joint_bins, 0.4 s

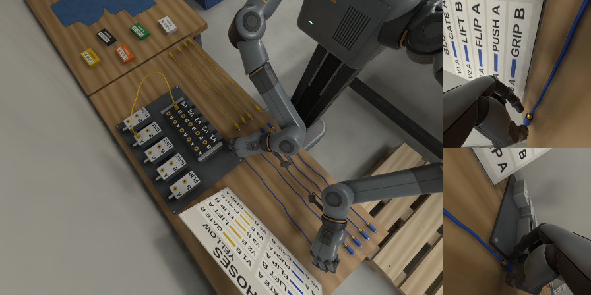R joints 84 4 -102 75 53 -107 101, 542 44 26, -6 -59 -81, 94 -30 15, 10, tips 17 28 124, 25 65 125, 6 43 75, -13 40 67. L joints 47 84 -89 101 0 -64 77, 572 521 27, 7 74 -67, -97 -9 -20, 11, tips 17 -27 123, 25 -65 125, 6 -44 75, -13 -40 67. Torso joints 631. Base. Camera 729 240 754, -18 -29 -94, -78 62 -5

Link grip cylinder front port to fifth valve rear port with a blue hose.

124 128 127 134 126 125 134 27 128 128 128 128 128 128 128 128 128 128 128 128 126 123 127 123 126 129 130 29 128 128 128 128 128 128 128 128 128 128 128 128 128 128 128 128
